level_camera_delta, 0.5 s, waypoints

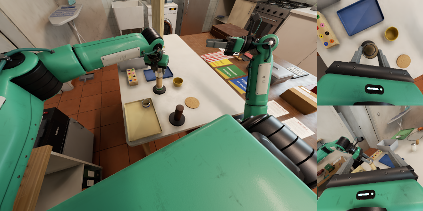R 233 218 526, -95 7 32, 32 26 91, 110. L 2 365 518, 13 91 40, 95 0 -32, 47. Camera 1320, 0 80 60, 100 0 0

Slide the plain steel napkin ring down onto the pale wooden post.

R500500500500500500500 L500545500500500500489
